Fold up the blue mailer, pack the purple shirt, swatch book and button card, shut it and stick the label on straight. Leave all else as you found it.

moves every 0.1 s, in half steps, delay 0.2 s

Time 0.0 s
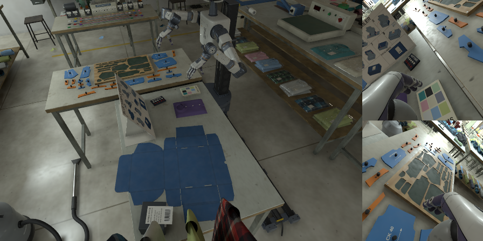C545 R466706677500600500405500470096t515488623i521606624m504606625r487607622l472604602e468672764 L525724591500600500595500530096t515512623i521394624m504394625r487393622l472396602e610729607

hold
R500494500 L500494500
R500480500e500480500 L500480500e500480500
R500462500e500462500 L500462500e500462500
R500450500e500450500 L500450500e500450500
R501450502e500452500 L500450500e500452500
R500458500e500456500 L500458500e501456502
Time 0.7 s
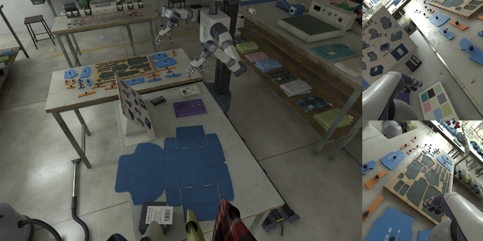C545 R466700677500600500405500470096t515488623i521606624m504606625r487607622l472604602e468668764 L525719591500600500595500530096t515512623i521394624m504394625r487393622l472396602e610725606

R499474498e500470500 L500472500e502470504
R500490500
R500498500
hold
hold
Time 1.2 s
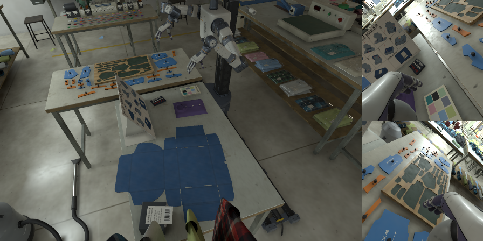C545 R466693677500600500405500469096t515488623i521606624m504606625r487607622l472604602e468659764 L525712591500600500595500530096t515512623i521394624m504394625r487393622l472396602e610716607

hold
E498500
E482504
E454510
E419518
E389524
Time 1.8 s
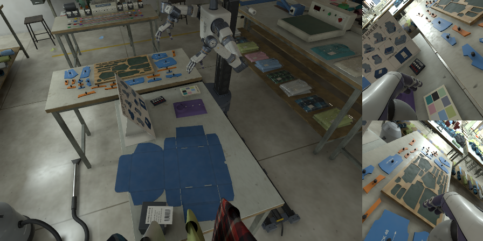C545 R466693677500600500405500470096t515488623i521606624m504606625r487607622l472604602e468659764 L525712591500600500595500530096t515512623i521394624m504394625r487393622l472396602e610717607

E371528
E371528
E387525
E419518
hold
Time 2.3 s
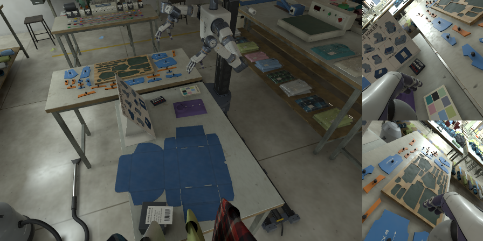C545 R466693677500600500405500470096t515488623i521606624m504606625r487607622l472604602e468659764 L525712591500600500595500530096t515512623i521394624m504394625r487393622l472396602e610717607

hold
hold
hold
hold
hold
hold
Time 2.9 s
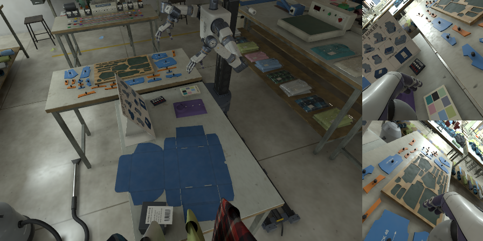C545 R466693677500600500405500470096t515488623i521606624m504606625r487607622l472604602e468659764 L525712591500600500595500530096t515512623i521394624m504394625r487393622l472396602e610717607

B500501500
B500503500
B500508500
B500512500
B500517500
B500522500
B501526500
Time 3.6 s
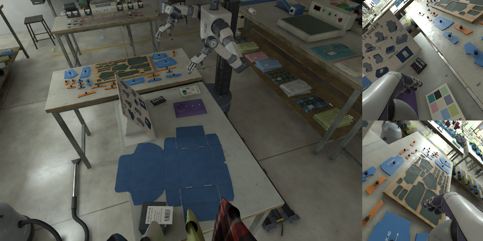C545 R467693674500600500405500470096t515488623i521606624m504606625r487607622l472604602e468659762 L526712588500600500595500530096t515512623i521394624m504394625r487393622l472396602e611717604

B501530500
B500534500
B500538500
B501542500
B501545500
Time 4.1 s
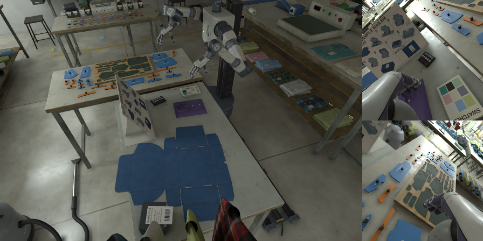C545 R471693661500600500405500470096t515488623i521606624m504606625r487607622l472604602e473659748 L530712575500600500595500530096t515512623i521394624m504394625r487393622l472396602e615717591

B500548499
B500552499
B501556500
B501559500
B501562500
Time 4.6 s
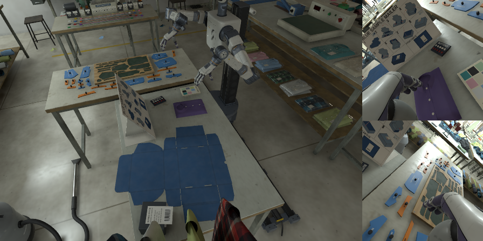C545 R479693636500600500405500470096t515488623i521606624m504606625r487607622l472604602e480659725 L538712549500600500595500530096t515512623i521394624m504394625r487393622l472396602e622717567

B501564500
B501566500
B501569500
B500572499
B500574499
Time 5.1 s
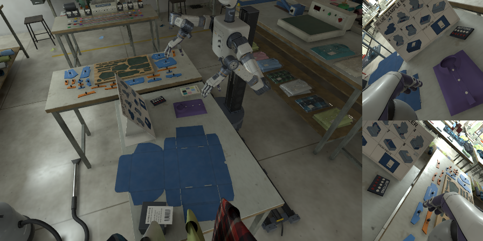C545 R488693604500600500405500470096t515488623i521606624m504606625r487607622l472604602e489659694 L547712517500600500595500530096t515512623i521394624m504394625r487393622l472396602e631717536

B501575500
B501576500
B501577500
B501578500
B501578500
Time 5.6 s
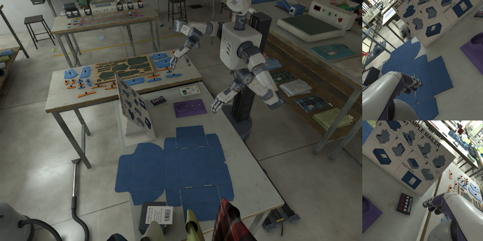C545 R499693570500600500405500470096t515488623i521606624m504606625r487607622l472604602e501659657 L557712483500600500595500530096t515512623i521394624m504394625r487393622l472396602e642717499

L500500500 B501579499
B501579499
B500578500
B500578500
B501577500
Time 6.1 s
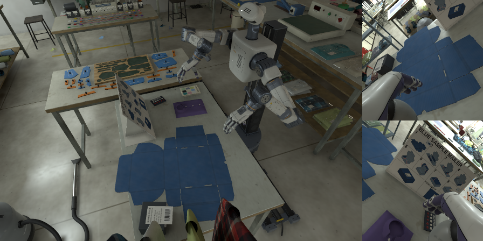C545 R512693527500600500405500470096t515488623i521606624m504606625r487607622l472604602e512659618 L570712440500600500595500530096t515512623i521394624m504394625r487393622l472396602e654717460

B501577500
B501575500
B501574500
B500572499
B500570499
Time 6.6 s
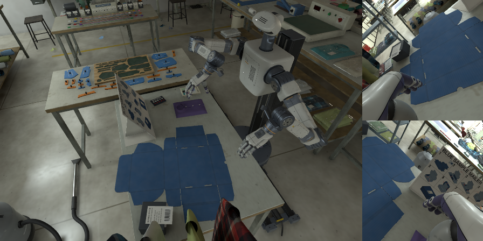C545 R523693488500600500405500470096t515488623i521606624m504606625r487607622l472604602e524659579 L582712402500600500595500530096t515512623i521394624m504394625r487393622l472396602e666717421

B501568500
B501565500
B500563500
B500561500
B501558500
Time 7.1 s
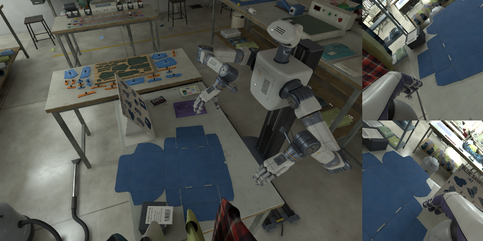C545 R534693454500600500405500470096t515488623i521606624m504606625r487607622l472604602e535659545 L592712367500600500595500530096t515512623i521394624m504394625r487393622l472396602e676717386

B501553500
B500550500
B500547500
B500544499
B500539499
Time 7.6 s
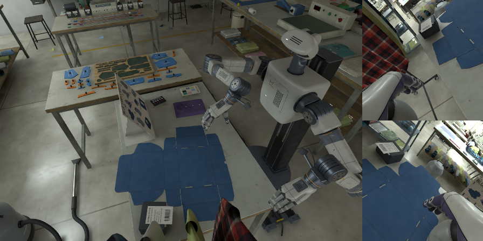C545 R542693427500600500405500470096t515488623i521606624m504606625r487607622l472604602e544659517 L600712340500600500595500530096t515512623i521394624m504394625r487393622l472396602e685717358

B500535500
B500531500
B500527500
B501523500
B501519500
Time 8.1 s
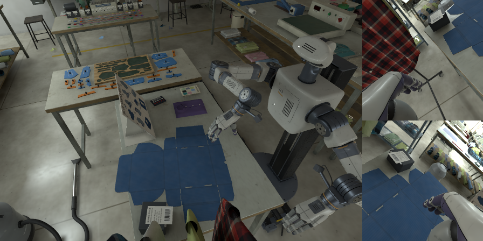C545 R548693409500600500405500470096t515488623i521606624m504606625r487607622l472604602e550659498 L606712322500600500596500530096t515512623i521394624m504394625r487393622l472396602e691717339

B500515500
B499510500
B500505500
hold
hold
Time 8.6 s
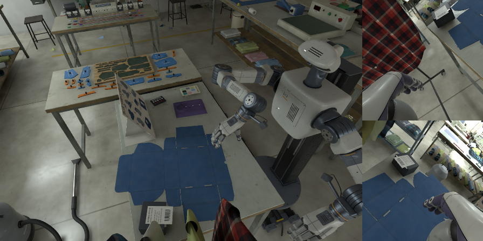C545 R550693401500600500405500470096t515488623i521606624m504606625r487607622l472604602e552659489 L608712314500600500596500530096t515512623i521394624m504394625r487393622l472396602e694717330

hold
hold
hold
hold
hold
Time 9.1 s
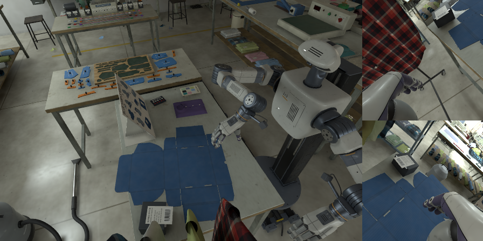C545 R550693401500600500405500470096t515488623i521606624m504606625r487607622l472604602e552659488 L608712314500600500596500530096t515512623i521394624m504394625r487393622l472396602e693717330

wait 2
R500496500 L500498500
R500488500e500488500 L500488500e500488500
R500476500e500474500 L500474500e500474500
R500462500e500462500 L500460500e500460500
R500452500e500454500 L500452500e499454498
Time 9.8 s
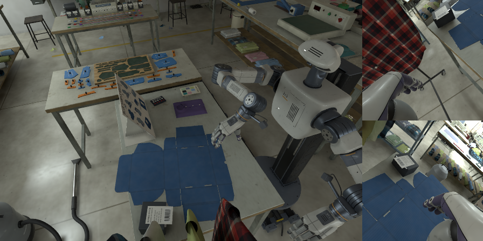C545 R550692401500600500405500470096t515488623i521606624m504606625r487607622l472604602e552659488 L608712314500600500596500530096t515512623i521394624m504394625r487393622l472396602e693716329

R500444500e502450499 L500444500e497448495
R500448500e502452501 L500448500e499450498
R500452500e500452500 L500452500e500452500
R500452500e500452500 L500452500e500452500
R500456500e500454500 L500456500e500456500
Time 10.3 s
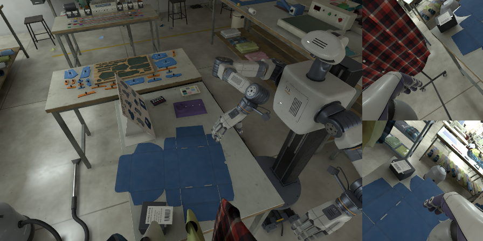C545 R550681401500600500405500470096t515488623i521606624m504606625r487607622l472604602e553648488 L608700314500600500595500530096t515512623i521394624m504394625r487393622l472396602e693705329

R500454500e500456500 L500454500e500456500
R500456500e500456500 L500456500e500456500
R500458500e500456500 L500458500e499456502
R500456500e500454500 L500456500e502456501
R500456500e500456500 L500456500e502456501
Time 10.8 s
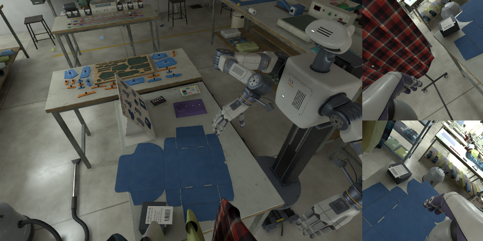C545 R550669401500600500405500470096t515488623i521606624m504606625r487607622l472604602e552636488 L608688314500600500596500530096t515512623i521394624m504394625r487393622l472396602e693693329

R500456500e500456500 L500454500e500456500
R500454500e500454500 L500454500e500454500
R500452500e500452500 L500454500e500454500
R500460500e500458500 L500460500e501458502
R500472500e498466501 L500470500e502466507
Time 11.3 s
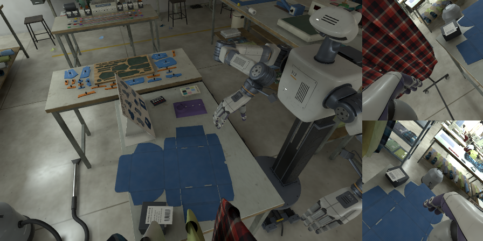C545 R550660401500600500405500470096t515488623i521606624m504606625r487607622l472604602e552625488 L608679314500600500596500530096t515512623i521394624m504394625r487393622l472396602e693682329

R500486500
hold
R500500500
L500498500
hold
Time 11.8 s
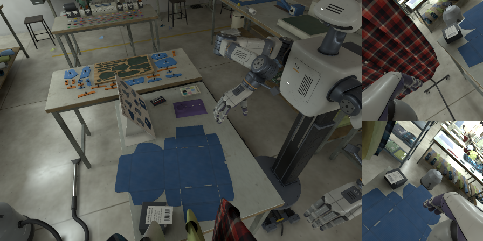C545 R550653401500600500405500470096t515488623i521606624m504606625r487607622l472604602e552619488 L608672314500600500595500530096t515512623i521394624m504394625r487393622l472396602e693676330

hold
hold
R498502499497502497500
R495508496492506491500
R492516493488512486500e496512507
R486524490482518478500e495510517
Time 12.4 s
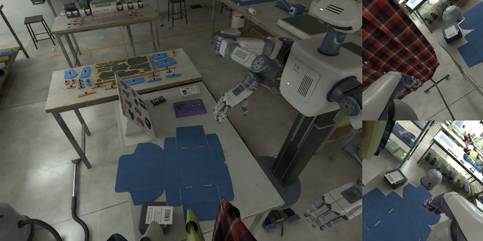C545 R550653401501600499404500471096t515488623i521606624m504606625r487607622l472604602e552619488 L608672314500600500596500530096t515512623i521394624m504394625r487393622l472396602e693676330

R481530488474526469500e493514523
R475534486468534461500e490528526
R469538484464542453500e489538530
R463540484460550448500e489542536
R454542486455558442500e490546541
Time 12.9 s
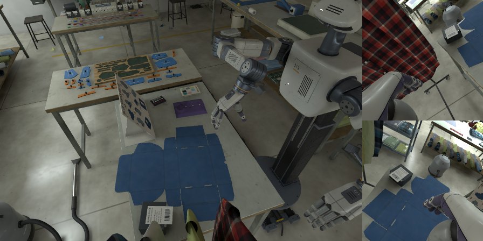C545 R547658398519596481402517486096t515488623i521606624m504606625r487607622l472604602e551623492 L608671314500600500596500530096t515512623i521394624m504394625r487393622l472396602e693676330

R443540489451568435500e491548550
R431542491450578426500e494552548
R416540499448586419500e496554553
R403542508445594412500e499558556
R389540520443600407500e503566557
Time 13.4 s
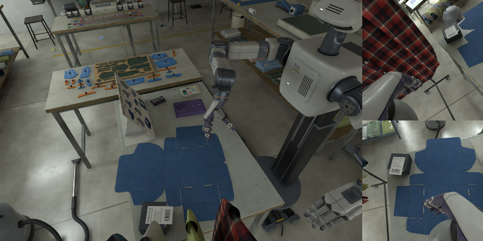C545 R536667392539563433425564517096t515488623i521606624m504606625r487607622l472604602e548634502 L608672314500600500596500530096t515512623i521394624m504394625r487393622l472396602e693676330

R377540531437604399500e509572559
R368536543429608390500e514576557
R370528550420606385500e520578552
R380512549410598384500
R398490540399588387500
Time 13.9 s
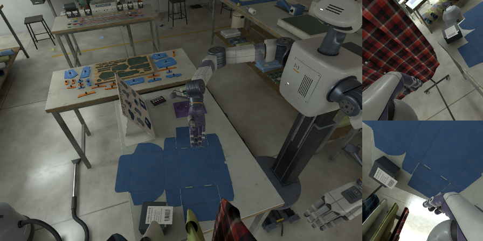C545 R507674396489502401512599500096t515488623i521606624m504606625r487607622l472604602e549650515 L608671314500600500596500530096t515512623i521394624m504394625r487393622l472396602e693676330

R418470535393574398500
R430468543395566407500
R432484565401562413500
R429514589408562413500
R427554614415562409500e554586494
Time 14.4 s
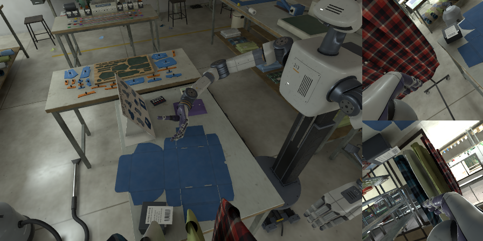C545 R482672407421481441551535421096t515488623i521606624m504606625r487607622l472604602e557673519 L608671314500600500596500530096t515512623i521394624m504394625r487393622l472396602e693676330

R439592630420564406500e558582495
R456622635426562406500e561576498
R479638630433558410500e561566500
R500642617442552417500e556556501
R519636602450548424500e552548501
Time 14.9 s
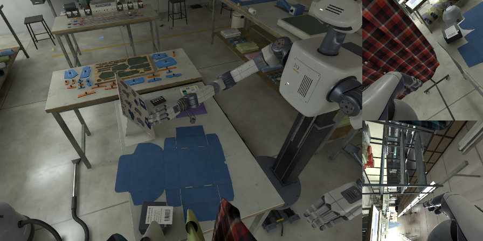C545 R464689437407537493484444419096t515488623i521606624m504606625r487607622l472604602e569692519 L608671314500600500596500530096t515512623i521394624m504394625r487393622l472396602e693676330

R530624585458542433500e546540501
R537608570463536443500e541532504
R538588554470528453500e532526504
R534570540476522461500e527520502
R527550527484516472500
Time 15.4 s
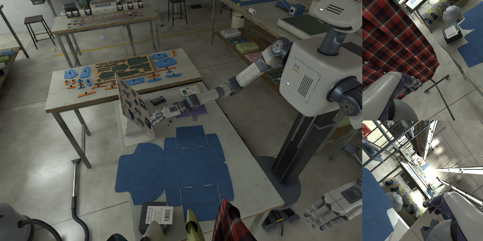C545 R469723462445584497424448461096t515488623i521606624m504606625r487607622l472604602e581703520 L608672314500600500596500530096t515512623i521394624m504394625r487393622l472396602e693676330

R518530516491510483500
R508512507496504493500
hold
hold
hold
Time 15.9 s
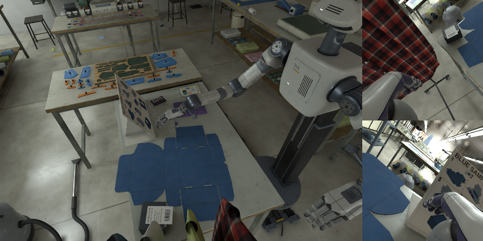C545 R475735468464593490410462477096t515488623i521606624m504606625r487607622l472604602e586706521 L608671314500600500596500530096t515512623i521394624m504394625r487393622l472396602e693676330

Rt500503501i500499500m500499500r500498500l500499501 L465522512500502500500
R500500500t500511503i500495502m500497501r500496500l500497502 L429546526501504498500
Rt500507502i500496501m500497500 L403562535
Rt500520503i500489503m500492500r500496500l500497502 L401562536501504498500
Rt500498499i500498500m500496499 L405560536500506500500
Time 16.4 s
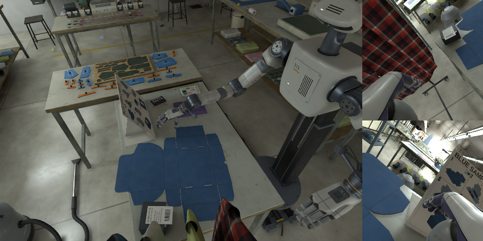C545 R476734468464593491410462477095t515494625i521603625m504605626r488604622l472603603e585706521 L600677317501600500596499528096t515512623i521394624m504394625r487393622l472396602e692674328

Rt500501500i500497500m500499500r500496500l500497501 L410560533500506500500
Rt500492498i500502499m500499500 L410560533500504500500e429502486
Rt500505500i500499500m500496500r500496500l500497501 L406560532500504500500e410550506
Rt500499499i500499499m500497500 L401562536502504501500
Rt500508501i500495500m500497500r500496500l500497502 L403562537500504500500
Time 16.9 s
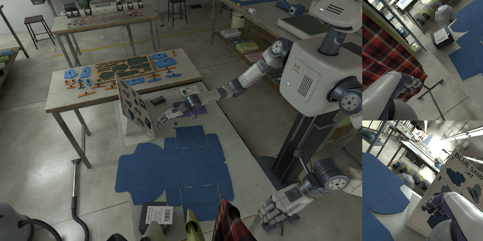C545 R476735468464593491410462477086t515498625i521598626m504599625r488599622l472598605e585706521 L578692325503600500597497525096t515512623i521394624m504394625r487393622l472396602e681665321

Rt500499499i500499499m500497500 L405562538500504500500
Rt500507500i500497500m500497500r500496500l500497502 L405560538500506500500
Rt501520499i500490501m500493500 L405560536500506500500
Rt500502499i500495500m500495500r500496500l501497501 L405560536498504499500
Rt500504500i500495500 L406560534498504499500
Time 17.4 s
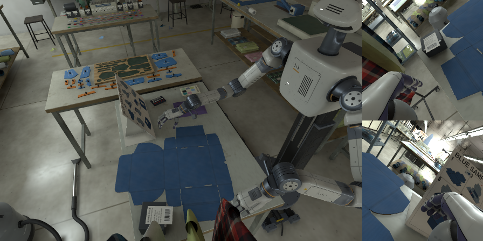C545 R476735468464593491410462477074t515505625i521593625m504594625r488593622l472594607e586706521 L554706334504600501598496520096t515512623i521394624m504394625r487393622l472396602e657681328

Rt499492499i500500499m500497500r500496500l500497501 L408560534500504500500
L408562534500504500500
Rt500498500i500498500m500496500r500496500l500496501 L406562534500504500500
Rt500505500m500499500 L404562533501504498500
Rt500503500i500496500m500497500r500497500l500496500 L406562534501504498500
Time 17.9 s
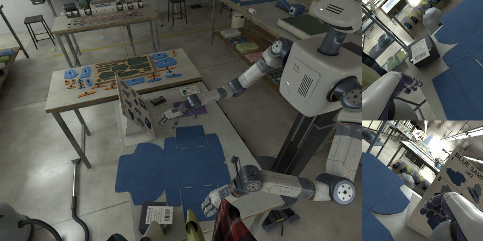C545 R476735468464593491410462477065t515507624i521587625m504588625r488588622l472590609e586706521 L531721342506600501598494517096t515512623i521394624m504394625r487393622l472396602e636687339

Rt500509500i500495500m500497500r500497500 L406562534500504500500
Rt499500500i500498500 L410560533500504500500
Rt500499500 L439540521
L474520511498502501500
hold
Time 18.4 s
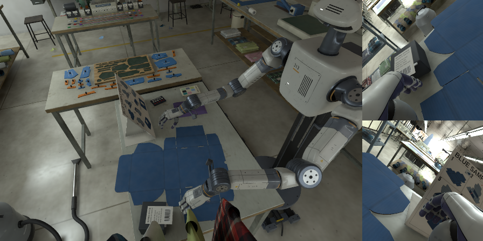C545 R475735468464593491410462477055t515513625i521582625m504584625r488584622l472586609e586706521 L509735351508600502599492513096t515512623i521394624m504394625r487393622l472396602e613685355

L503500497499500502500
hold
hold
Le497512516
Le497520529
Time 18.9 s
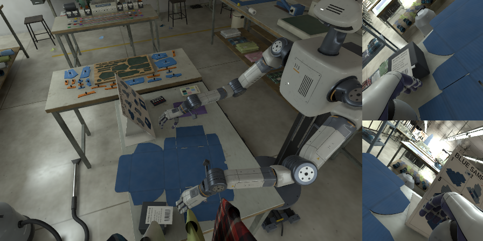C545 R476735468464593491410462477057t515511624i521582625m504584625r488584622l472586609e586706521 L507737351507600501599493512096t515512623i521394624m504394625r487393622l472396602e610684358

Le495524538
Le493522536
Le493518537
Le490516539
Le491512535
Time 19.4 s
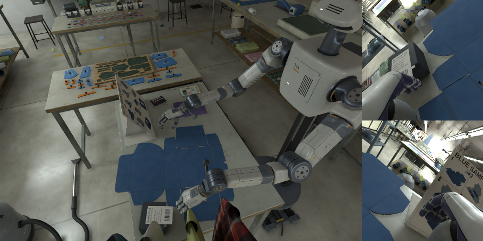C545 R476735468464593491410462477057t515511624i521582625m504584625r488584622l472586609e586706521 L507737351507600501599493512096t515512623i521394624m504394625r487393622l472396602e609688364

hold
hold
hold
R496528499 L498528499
R494556498 L496554499
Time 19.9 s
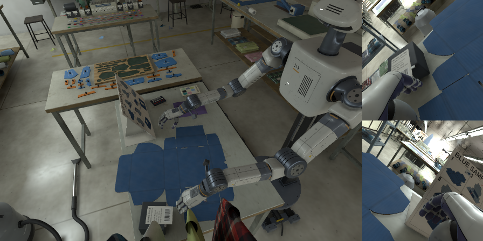C545 R475735468464593491410462477057t515511624i521582625m504584625r488584622l472586609e586706521 L507737351507600501599493512096t515512623i521394624m504394625r487393622l472396602e608691370

R495574496 L494572500
R495568496 L494566500
R502552494 L499552504
R509534492 L504536507
R519516487 L510518514
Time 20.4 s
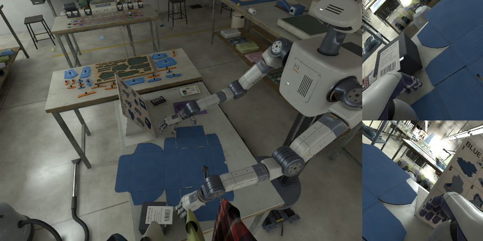C545 R474746467464593491410463477057t515511624i521582625m504583625r488584622l472586609e586707517 L507748351507600501599493512096t515512623i521394624m504394625r487393622l472396602e606690372

R526510485 L519508519
R532508491501498498500 L538506520500496500500
R538506499501494498500t502495500 L557506518501494498500
R544506507500492500500t502494500 L571504515501492498500e577560486
R546506508500492500500t501492500 L574504517501492498500m500503501e580546472
